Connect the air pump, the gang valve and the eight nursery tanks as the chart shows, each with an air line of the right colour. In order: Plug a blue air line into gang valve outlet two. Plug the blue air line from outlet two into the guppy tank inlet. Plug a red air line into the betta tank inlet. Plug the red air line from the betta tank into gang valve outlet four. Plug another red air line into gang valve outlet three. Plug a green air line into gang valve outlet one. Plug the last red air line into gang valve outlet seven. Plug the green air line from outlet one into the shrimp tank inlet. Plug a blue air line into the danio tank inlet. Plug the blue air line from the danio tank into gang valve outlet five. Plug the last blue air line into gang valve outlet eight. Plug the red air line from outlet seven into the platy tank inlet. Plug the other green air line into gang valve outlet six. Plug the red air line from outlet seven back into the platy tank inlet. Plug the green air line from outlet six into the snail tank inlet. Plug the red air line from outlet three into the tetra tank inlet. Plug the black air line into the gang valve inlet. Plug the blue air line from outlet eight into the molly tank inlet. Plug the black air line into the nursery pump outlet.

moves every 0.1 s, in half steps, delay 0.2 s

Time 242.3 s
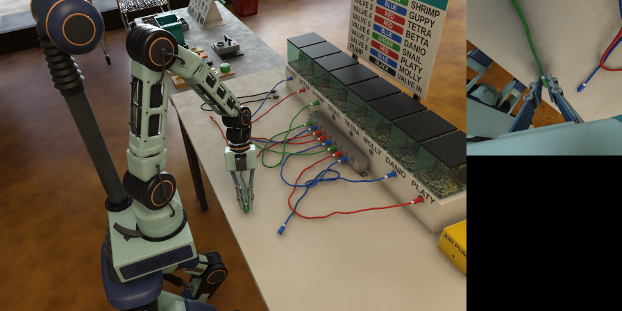C539 R486718465500594466600499499014e444582459

R500446500
R500450500
R500470500
hold
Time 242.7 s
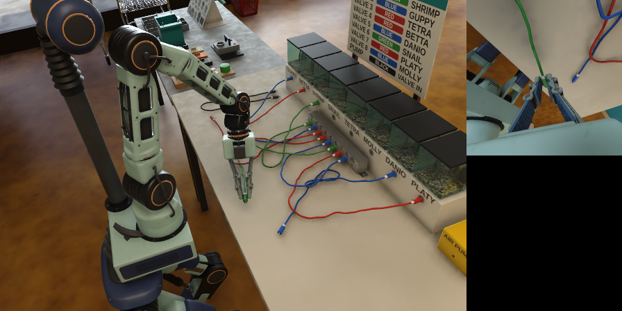C539 R486706465501594466600499499014e437579451

hold
hold
R513494518500494500500
R528488539501486502500
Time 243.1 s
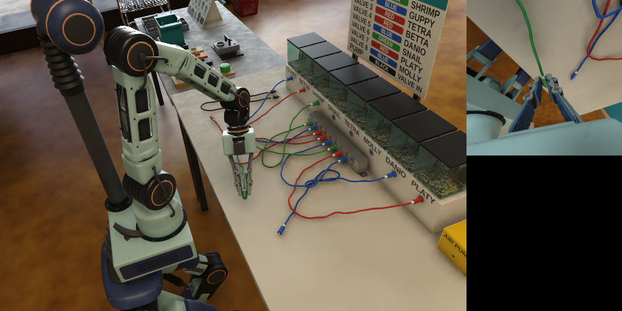C539 R486704465500594466600500499014e435579449

R546480565500474503500
R562476584500462500500
R566478593502452499500
R565482591502446499500
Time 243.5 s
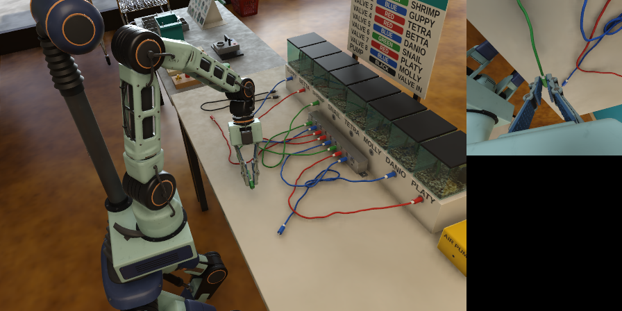C539 R494700475504594466599501514014e438580453

R565486591502442499500
R564492590502440499500
R564496587502438499500
R562498584502438499500
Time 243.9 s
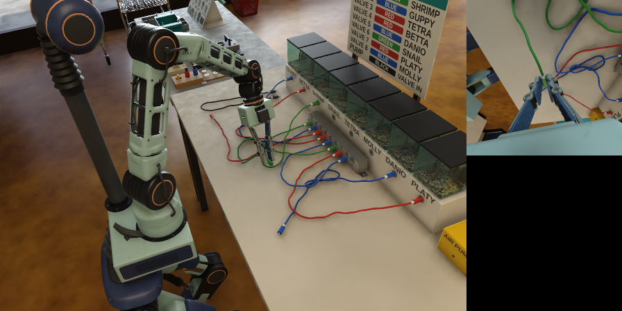C539 R508696495517594471585501552014e444583462

R563500585503438500500
R562502584503438500500
R564502582503438498500
R565502584503438498500
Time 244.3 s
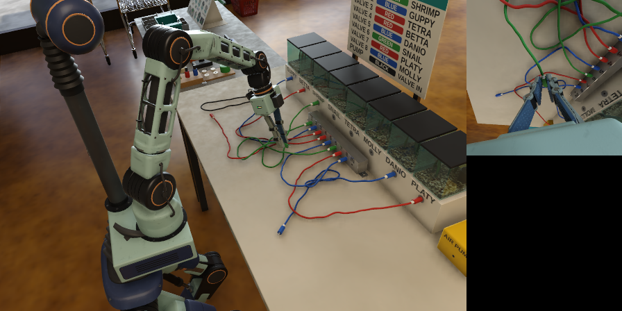C539 R522696514527594481553502585014e451587469

R566502583502440499500
R569504586502440499500e560536516
R571508589503444500500
R576512586503450500500
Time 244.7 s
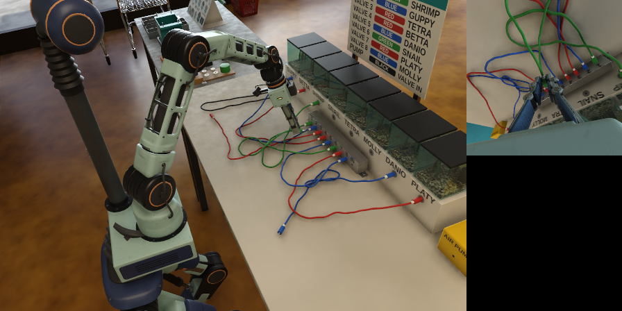C539 R536697532532594496510501600014e460593474

R586520576503456498500
R589528559503466498500
R570526536503480498500
R543518516
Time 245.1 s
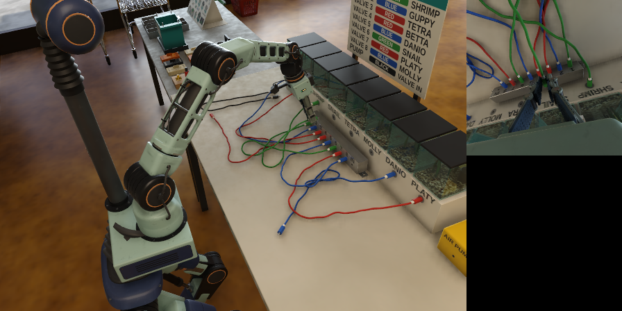C539 R554700549531595508474501597014e475605479

R520508503
R509504499
R504502499500500500500
hold
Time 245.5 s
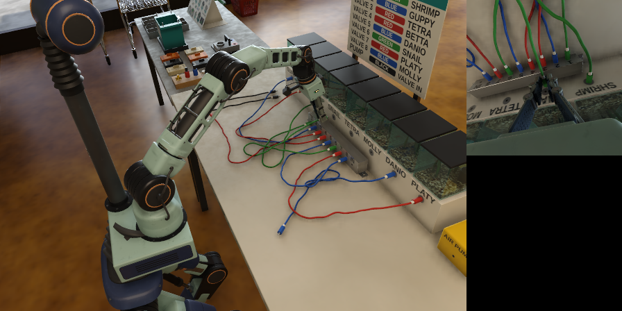C539 R562704552532594510469500595014e483614482

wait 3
R502500499
R504500499
R509500499
R509502499
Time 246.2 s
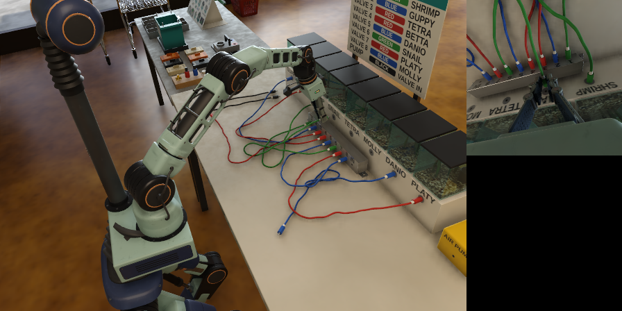C539 R562704552531594510469500595014e483615482

R508502497500498500500
R508500497
R509500499
R511500502
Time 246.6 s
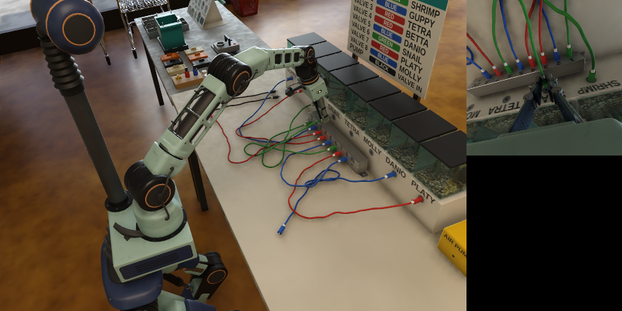C539 R564704552531594511468500595014e484616482

R511500505
R511500505
R511500505
R513500505
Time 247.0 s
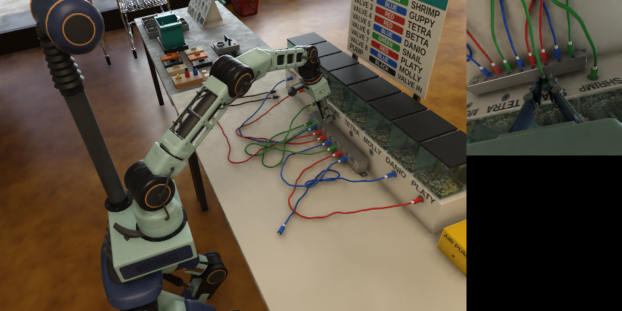C539 R566704552531594511468500595014e485618483

R516500506
R517500507
R520500508
R523498508
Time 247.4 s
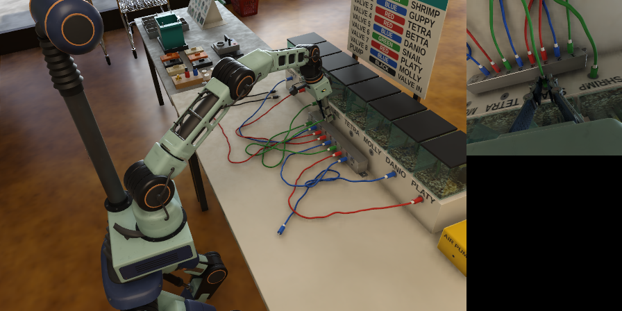C539 R567704552530595510468500595014e487620484

R523498508
R524498510
R527496510
R501504502500500500500
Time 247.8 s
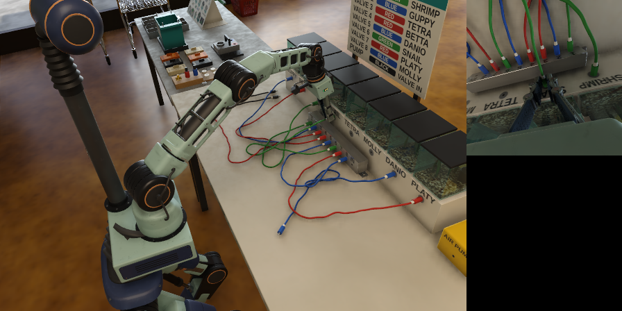C539 R569704553529595509468500595014e488623485

hold
hold
hold
hold
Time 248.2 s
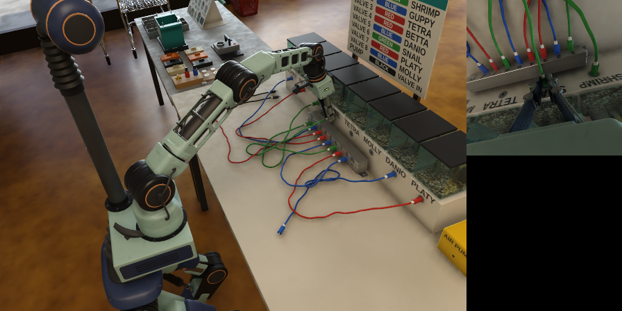C539 R569704553529595509468501595014e488623485

hold
R500502500
R500502500500500500510
R500502500500500500508
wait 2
R499496498
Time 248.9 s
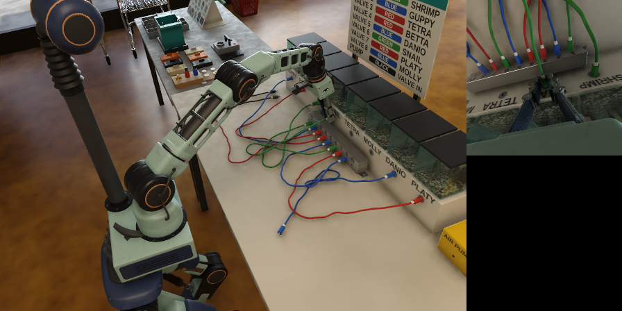C539 R569704553529595509468501595022e488623485

R492482496
R480464492
R454448484
R429440477502500499500
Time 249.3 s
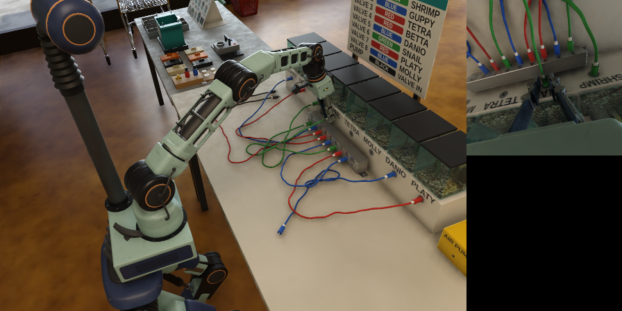C539 R568703553529595509468501595022e487622484

R409450469
R398466464500500497500
R398476464
R406478464502502499500
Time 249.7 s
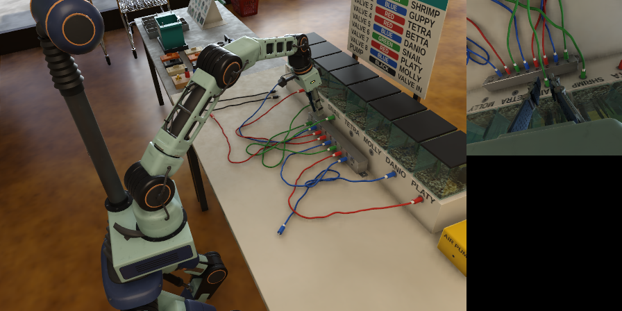C539 R554691548530595510468500595022e477605477

R433486474
R457492484498500501500
R481498494
R494500499
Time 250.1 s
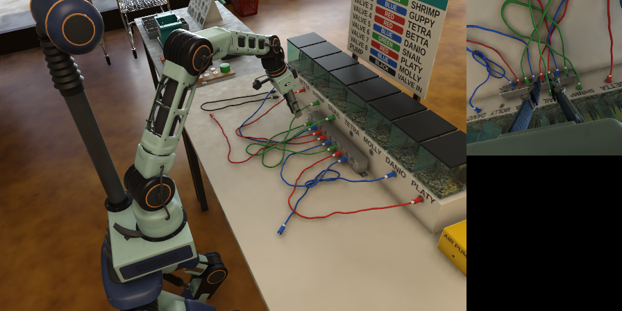C539 R535687541533594512469499595022e461591468

hold
hold
hold
B500502500
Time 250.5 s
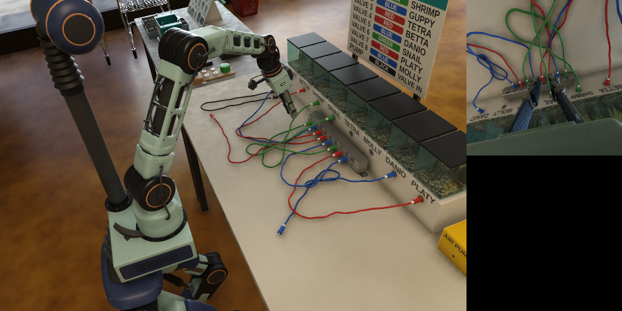C539 R532686541532594511468500595022e460590468

B500505500
B500509500
B500513500
B500517500
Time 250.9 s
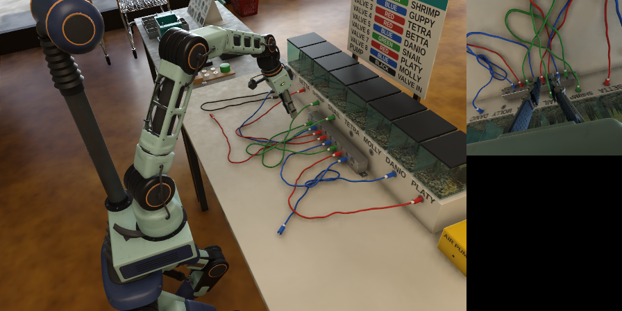C539 R532686541532594511468500595022e460590469

B500520500
B500524500
B500526500
B500529500
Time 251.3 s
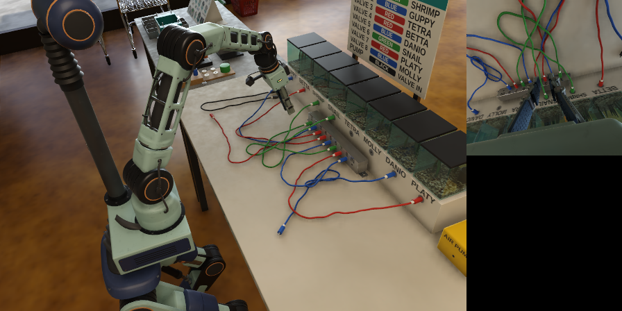C539 R530686548532594511468500595022e458590475

B500531501
B500534501
B500535500
B500536500
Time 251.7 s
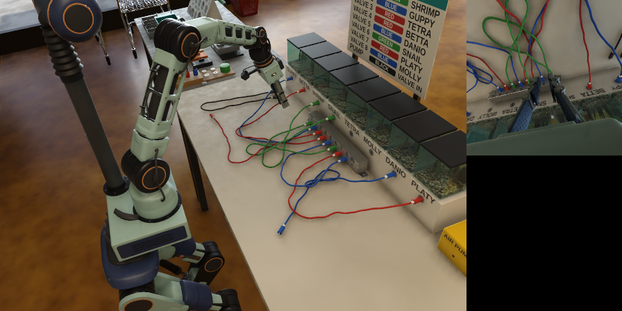C539 R526686560532594511468500595022e454590487

B500537500
B500539500
B500539500
B500538500
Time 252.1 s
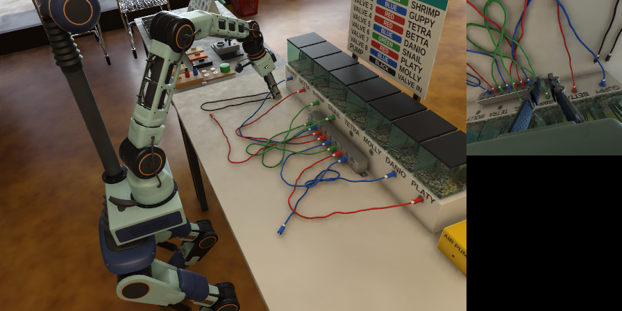C539 R521686575532594511468500595022e449590502

B500537500
B500537500
B501536500
B501534500
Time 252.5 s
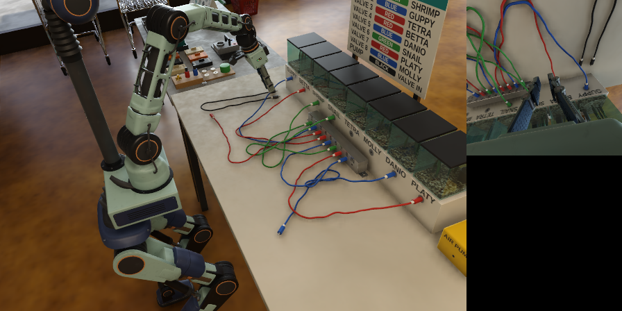C539 R516686591532594511468500595022e444590518

B500531501
B499529501
B500527500
B500524500
